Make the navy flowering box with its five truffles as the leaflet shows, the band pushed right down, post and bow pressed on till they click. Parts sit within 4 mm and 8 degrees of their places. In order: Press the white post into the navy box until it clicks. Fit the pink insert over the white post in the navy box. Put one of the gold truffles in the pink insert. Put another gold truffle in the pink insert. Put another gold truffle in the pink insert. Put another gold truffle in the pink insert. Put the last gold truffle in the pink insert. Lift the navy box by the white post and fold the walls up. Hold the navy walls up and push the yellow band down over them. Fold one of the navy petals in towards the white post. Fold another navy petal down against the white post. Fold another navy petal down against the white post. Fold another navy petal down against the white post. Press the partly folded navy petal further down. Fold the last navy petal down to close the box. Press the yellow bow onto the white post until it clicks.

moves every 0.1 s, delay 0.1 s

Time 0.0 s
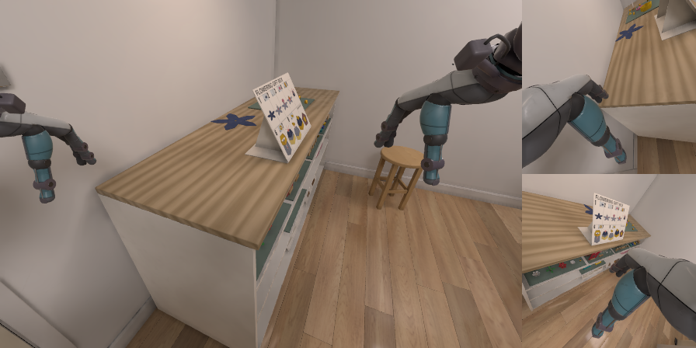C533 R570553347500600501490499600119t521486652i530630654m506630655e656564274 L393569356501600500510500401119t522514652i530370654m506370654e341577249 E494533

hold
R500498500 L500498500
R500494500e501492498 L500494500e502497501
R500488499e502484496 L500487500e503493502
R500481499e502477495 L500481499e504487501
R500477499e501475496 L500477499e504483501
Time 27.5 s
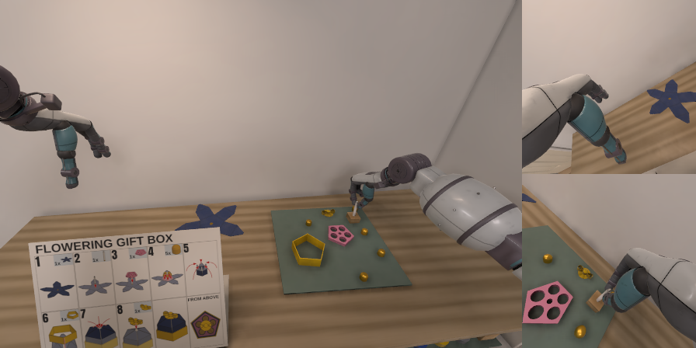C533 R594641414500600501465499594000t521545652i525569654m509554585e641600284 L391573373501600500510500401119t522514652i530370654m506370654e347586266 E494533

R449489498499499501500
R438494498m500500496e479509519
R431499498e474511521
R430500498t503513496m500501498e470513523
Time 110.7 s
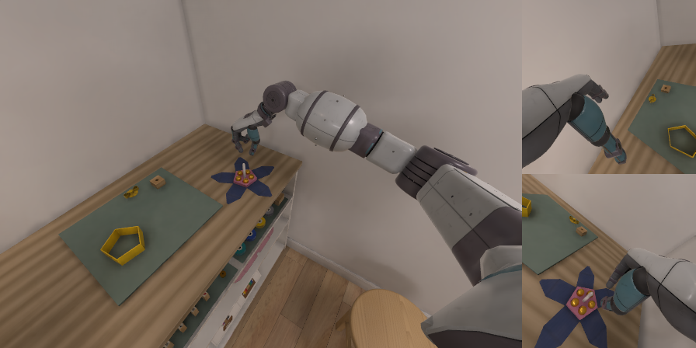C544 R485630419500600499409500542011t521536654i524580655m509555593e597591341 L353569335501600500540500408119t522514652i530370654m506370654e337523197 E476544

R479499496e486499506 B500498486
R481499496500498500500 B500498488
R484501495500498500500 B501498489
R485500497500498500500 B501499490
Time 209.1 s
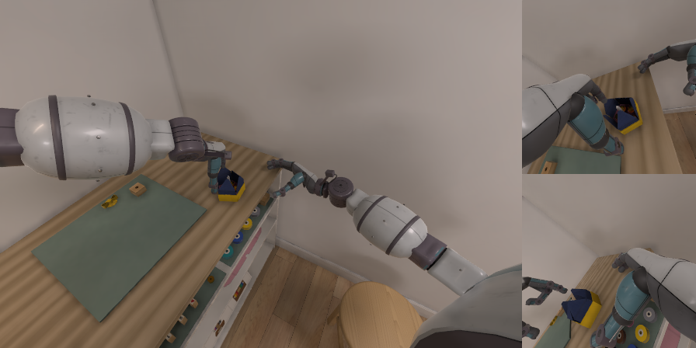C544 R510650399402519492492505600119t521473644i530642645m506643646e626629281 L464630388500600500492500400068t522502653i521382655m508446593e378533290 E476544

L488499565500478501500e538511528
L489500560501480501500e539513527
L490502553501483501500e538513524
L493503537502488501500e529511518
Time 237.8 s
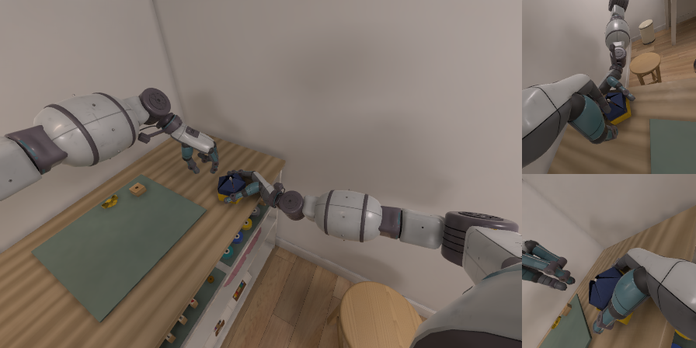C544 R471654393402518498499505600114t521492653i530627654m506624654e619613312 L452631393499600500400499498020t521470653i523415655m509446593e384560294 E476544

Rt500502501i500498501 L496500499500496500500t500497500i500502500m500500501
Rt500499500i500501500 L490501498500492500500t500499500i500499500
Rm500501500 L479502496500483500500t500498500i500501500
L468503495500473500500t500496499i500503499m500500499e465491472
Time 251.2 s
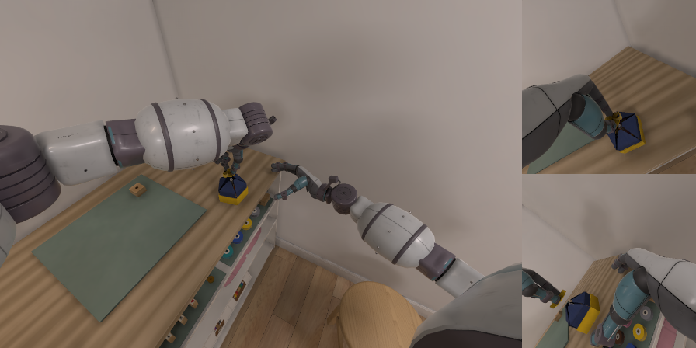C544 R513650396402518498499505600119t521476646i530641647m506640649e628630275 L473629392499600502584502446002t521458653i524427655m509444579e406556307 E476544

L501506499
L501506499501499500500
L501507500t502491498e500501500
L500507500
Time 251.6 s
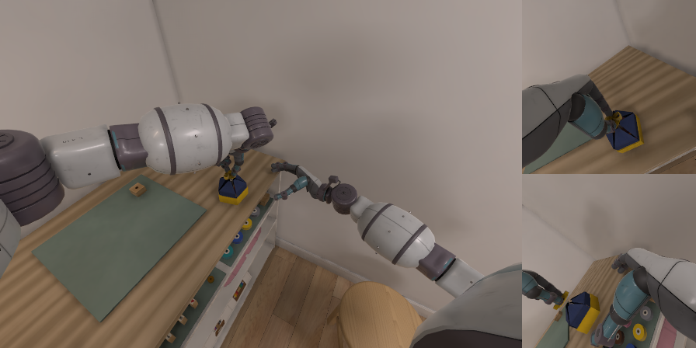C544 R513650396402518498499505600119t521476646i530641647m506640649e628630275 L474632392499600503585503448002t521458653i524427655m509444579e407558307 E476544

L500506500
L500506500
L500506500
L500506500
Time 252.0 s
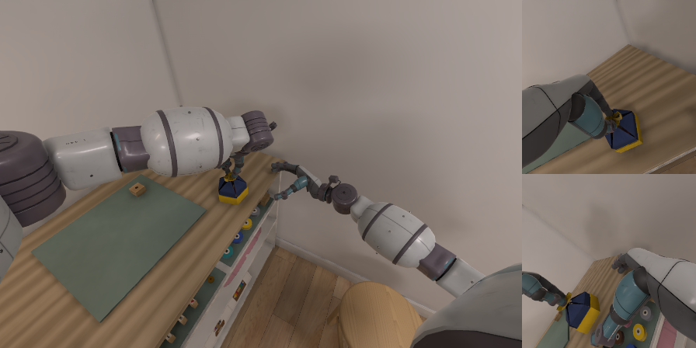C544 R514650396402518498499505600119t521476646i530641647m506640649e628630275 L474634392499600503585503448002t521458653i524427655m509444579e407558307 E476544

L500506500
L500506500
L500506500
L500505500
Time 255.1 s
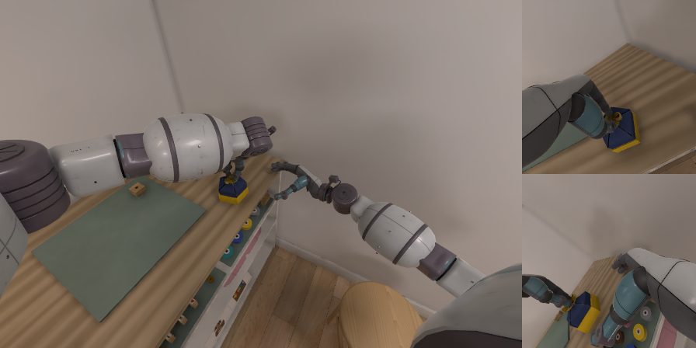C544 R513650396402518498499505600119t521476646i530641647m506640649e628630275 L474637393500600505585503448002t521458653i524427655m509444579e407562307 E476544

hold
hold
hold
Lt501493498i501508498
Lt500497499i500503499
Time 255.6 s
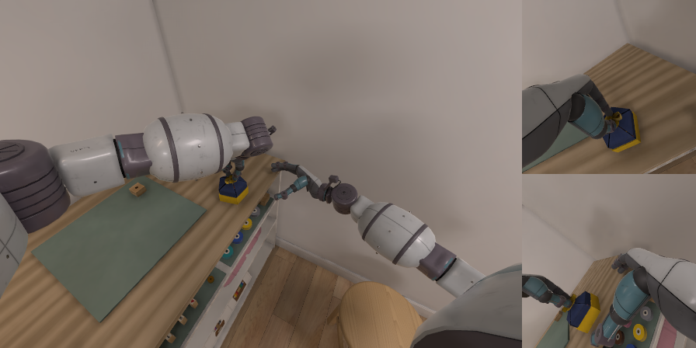C544 R514650396402518498499505600119t521476646i530641647m506640649e628630275 L474637393500600505585503448003t521458653i524427655m509444578e407562307 E476544

Lt500501500i500499500
hold
Lt500501500i500499500
Lt500501500i500499500
Lt500503500i499498500
Lt500506500i499493500m500500502
Lm500504505
Lm500501507
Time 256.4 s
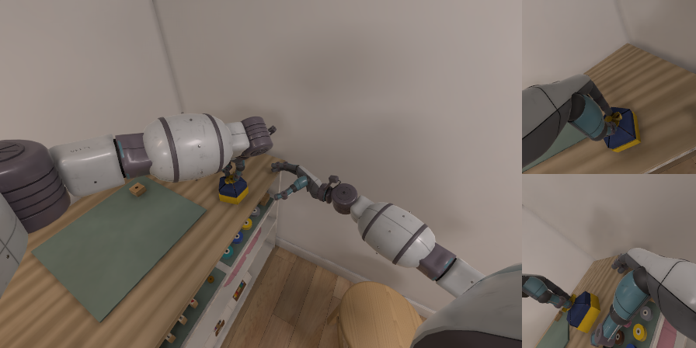C544 R514650396402518498499505600119t521476646i530641647m506640649e628630275 L474637393500600505585503448010t521463653i523421655m509444579e407562307 E476544

Lm500501510
hold
L500501500m500500506
L500503499
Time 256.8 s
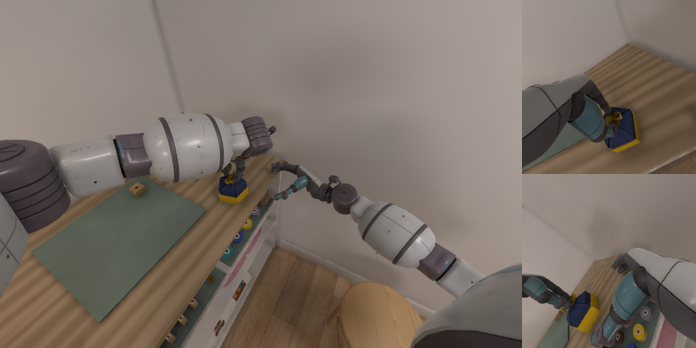C544 R514650396402518498499505600119t521476646i530641647m506640649e628630275 L474637393500600505585503448013t521465653i523418655m509446590e407562307 E476544

L499503498499500500500m500500502
L499494498
L499480498t501501500i500499500
L497469494t500505500i499495500
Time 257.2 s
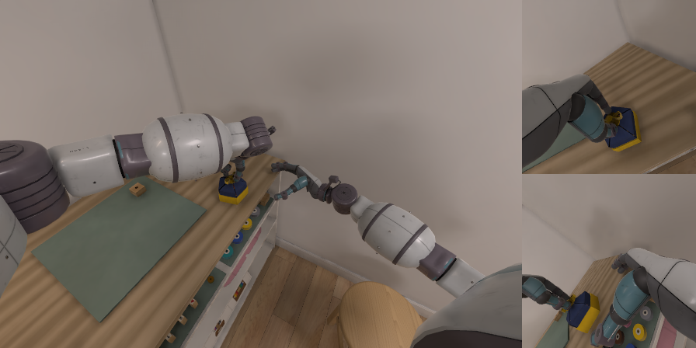C544 R514650396402518498499505600119t521476646i530641647m506640649e628630275 L474636392500600504585502448013t521466653i523418655m509446592e407562307 E476544

L494465488499500500500t500508500i499492499e487479497
L489466479t500509500i499491499e480478493
L485468470498500500500i499494500
L480471463e469482484
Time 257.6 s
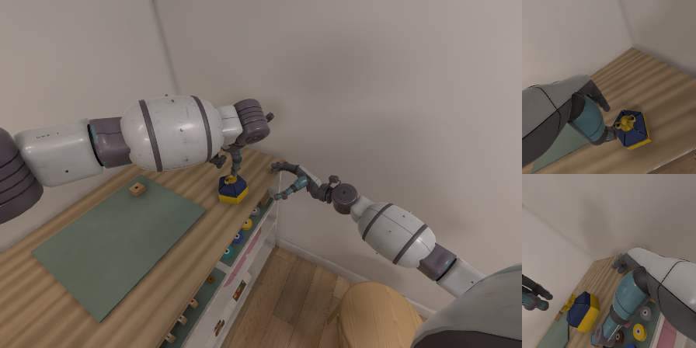C544 R513650396402518498499505600119t521476646i530641647m506640649e628630275 L471623386500600504585502448026t521474653i522410654m509446592e401554305 E476544

L478472459497500500500e469467483
L479475461497500500500t500501500e473452483
L482478465497500500500e478454484
L487484474497500500500e484472487
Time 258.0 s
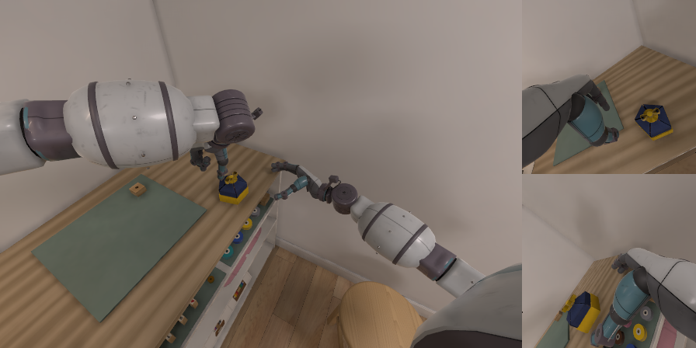C544 R514650396402518498499505600119t521476646i530641647m506640649e629630275 L462612371500600502585501447029t521476653i522408655m509446592e389542299 E476544

L492491483
L496496493
L498499498
hold
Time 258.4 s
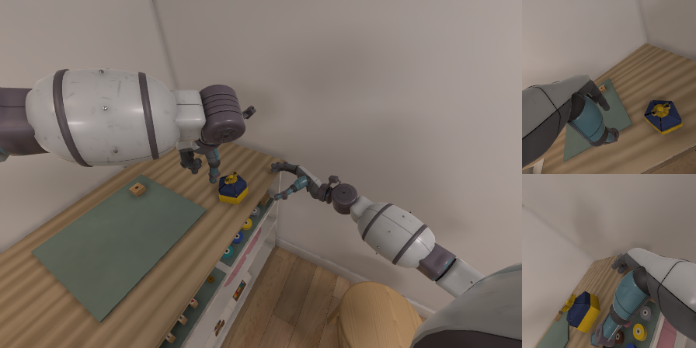C544 R514650396402518498499505600119t521476646i530641647m506640649e628630275 L459609365500600500585500448029t521476653i522408655m509446592e384535295 E476544

hold
hold
hold
hold
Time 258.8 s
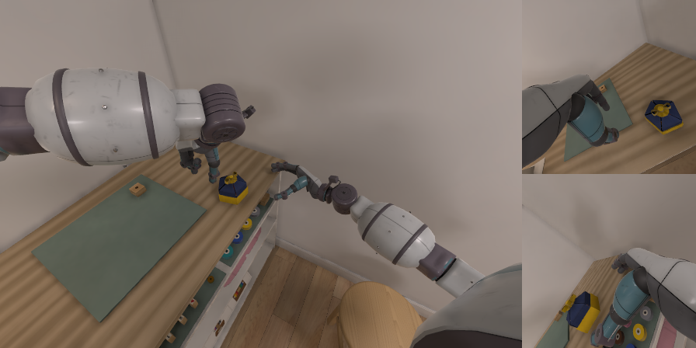C544 R513650396402518498499505600119t521476646i530641647m506640649e628630275 L459608365499600499585500448029t521476653i522408655m509446592e384535295 E476544

hold
hold
hold
hold
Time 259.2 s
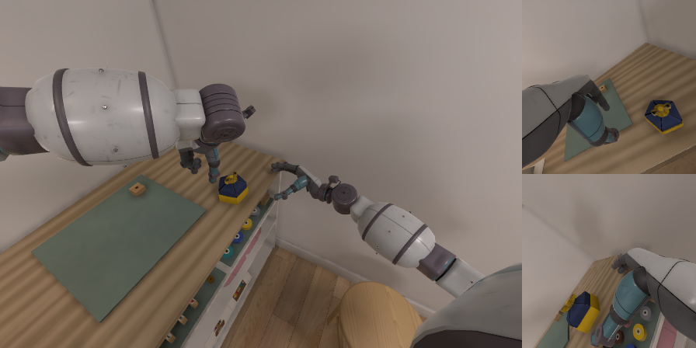C544 R513650396402518498499505600119t521476646i530641647m506640649e628630275 L459608365499600499585500448029t521476653i522408655m509446592e384535295 E476544

hold
hold
hold
hold
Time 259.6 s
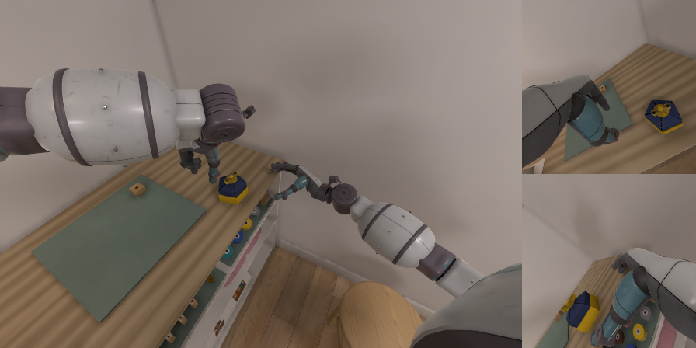C544 R513650396402518498499505600119t521476646i530641647m506640649e628630275 L459608365499600499585500448029t521476653i522408655m509446592e384535295 E476544

done
